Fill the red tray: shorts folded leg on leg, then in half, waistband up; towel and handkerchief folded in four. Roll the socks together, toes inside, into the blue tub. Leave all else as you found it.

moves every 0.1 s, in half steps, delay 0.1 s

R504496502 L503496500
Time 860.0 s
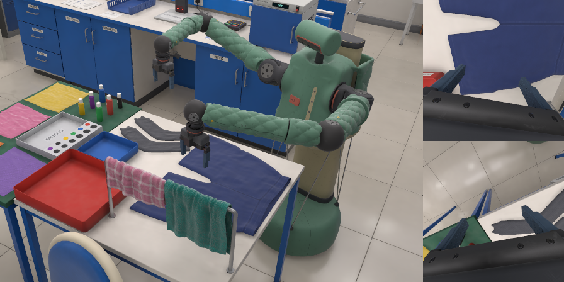C534 R450771780500600500574500433110e501725896 L496766611500600500574500433110e622727606

R504494502 L503494500
R503488500e487506492 L503488500e485498506
R503478500e487496492 L503480500e486488505
R504468502e487486492 L504470499e486478505
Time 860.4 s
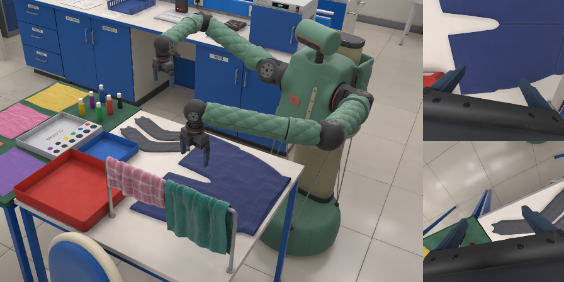C534 R450769780500600500574500433110e501723896 L496764611500600500574500433110e622725606

R504462502e487482492 L506464501e486474505
R503454500e486474491 L503452500e485466506
R503446500e486470491 L503446500e483460508
R504440502e486470491 L503442500e484456509
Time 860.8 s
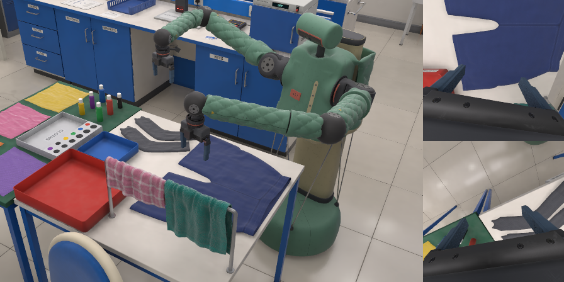C534 R450760780500600500574500433110e501714896 L496755611500600500574500433110e622716606

R504442502e486472491 L503444500e484458509
R504454502e486474491 L503452500e483464508
R503456500e486472491 L503454500e485464506
R503456500e486470491 L503454500e485462506
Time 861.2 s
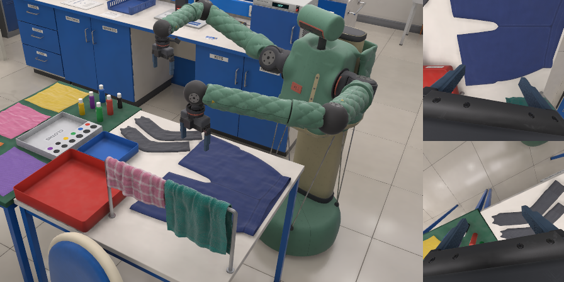C534 R450749780500600500574500433110e501705896 L496744611500600500574500433110e622706606

R503450500e486470491 L504450499e485460506
R504448502e486470491 L504450499e485462506
R504448502e487470492 L503450500e483460508
R504450502e486470491 L504452502e483460508
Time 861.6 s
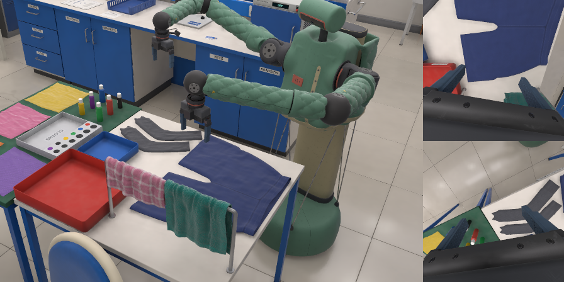C534 R450739780500600500574500433110e501695896 L496734611500600500574500433110e622696606

R504452502e486470491 L504452502e483462508
R504452502e486470491 L503450500e483462508
R504450502e486470491 L503450500e483460508
R503452500e486470491 L504452499e483460508
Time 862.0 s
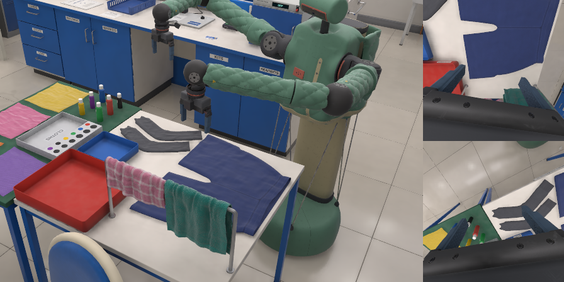C534 R450729780500600500574500433110e501685896 L496724611500600500574500433110e622686606

R506454501e484474489 L504454499e483464508
R506454501e486474491 L503454500e483464508
R504452502e486472491 L503452500e483464508
R504454502e486472491 L504454502e483464508
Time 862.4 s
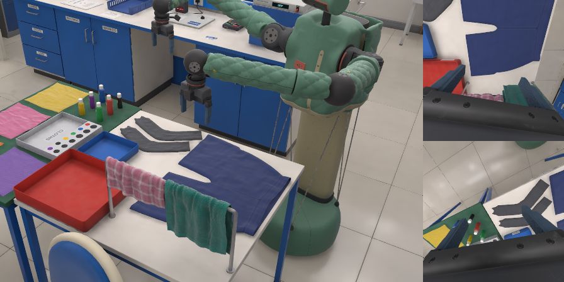C534 R450720780500600500574500433110e501675896 L496715611500600500574500433110e622677606

R504450502e484472489 L504452499e483462508
R504450502e484472489 L504452499e483462508
R503452500e484474489 L504452499e482464509
R503458500e484478489 L504458502e482468509
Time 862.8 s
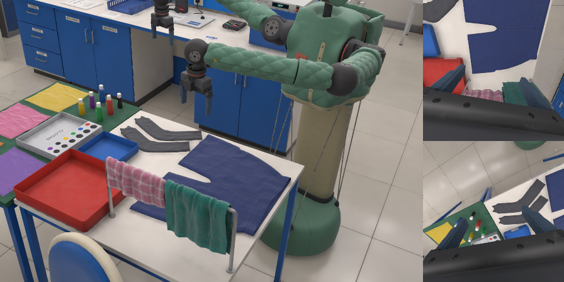C534 R450709780500600500574500433110e501666896 L496704611500600500574500433110e622667606

R504462502e484480489 L504462502e482470509
R504468502e486480491 L503468500e482472506
R506476501e486484491 L503476500e482480506
R506484501 L503486500e483490508
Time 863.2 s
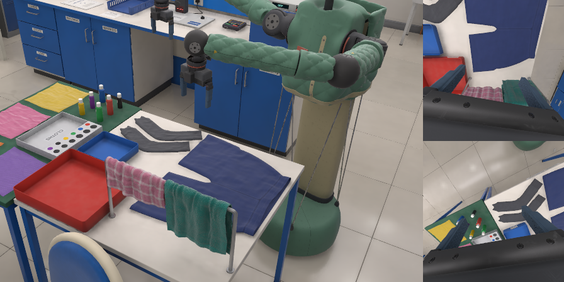C534 R450704780500600500574500433110e501658896 L496699611500600500574500433110e622660606

R504492502 Le482504509
hold
hold
hold
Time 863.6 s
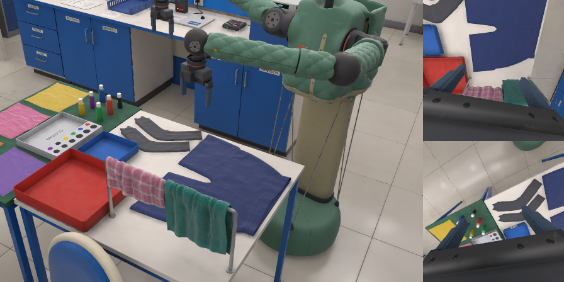C534 R450704780500600500574500433110e501657896 L495699611500600500574500433110e622659606

hold
B501498501
B503493504
B507487508
B510480512
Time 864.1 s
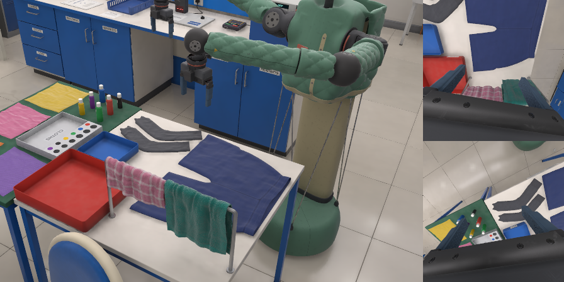C534 R448703778500600500575500434110e497657895 L495698610500600500575500434110e621659606

B513473515
B517466519
B519462521
B521458523
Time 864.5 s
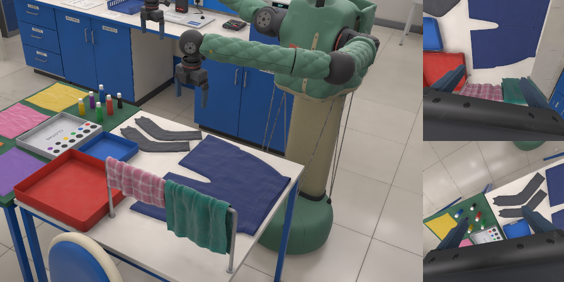C534 R432704771500600500578500438110e476657890 L488699606500600500578500438110e615659609

B523455526
B524454527
B523455526
B523456525
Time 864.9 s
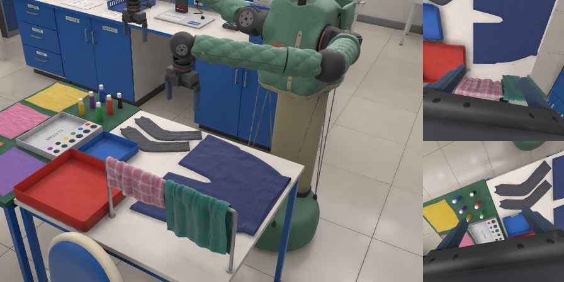C534 R415704761500600500582500443110e447657882 L482699600500600500583500444110e608660612

L508494501 B522457525
B519461522
B517466519
B515470517
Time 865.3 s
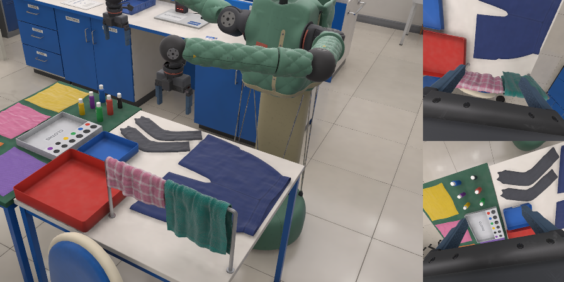C534 R397704749501600500586500449110e422657872 L476699594500600500586500449110e601659614

B512477514
B508484509
B505490505
hold
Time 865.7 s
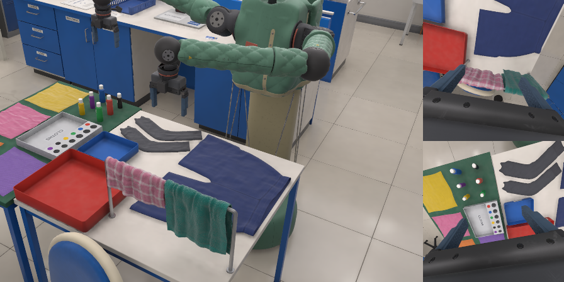C534 R389704743500600500588500452110e411657868 L473699590500600500588500453110e598659614

hold
hold
hold
hold
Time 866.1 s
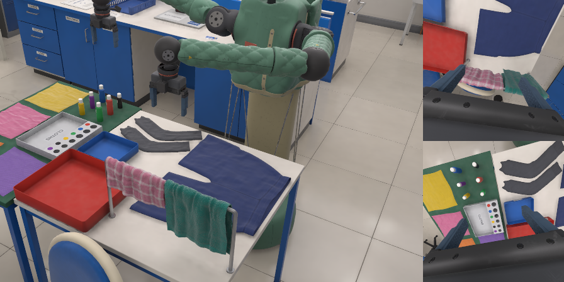C534 R389703743500600500588500453110e411657868 L473698590500600500588500453110e597659615

R500500503
R504498502
R509498498497502500500
R512502493495502496500 L508494501
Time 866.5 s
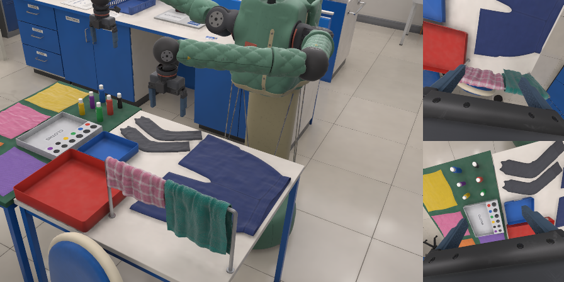C534 R388704743501600500588500452110e411657868 L472699590500600500588500453110e597659615

R515506486492502493500
R517510480489504488500e482530483
R521514475485508486500
R525514469484510485500
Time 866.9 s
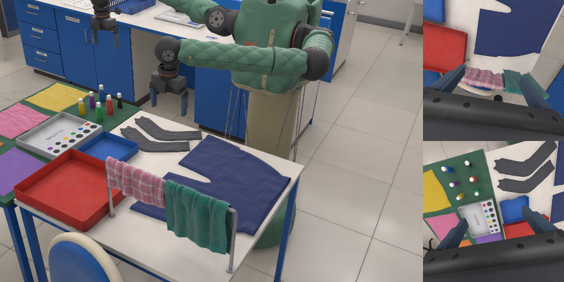C534 R391706739507600493586491450110e410659868 L473698590500600500588500453110e597659615

R530514463482510483500
R532514456480512480500
R536512448477514475500
R540508443476516471500
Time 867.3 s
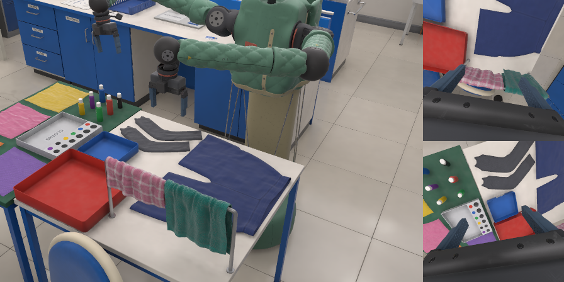C534 R397710730519596478579472445110e408666866 L473699590500600500588500453110e597659615

R543506441475518469500
R542502436474520465500
R542496432474522462500
R542492426473526457500
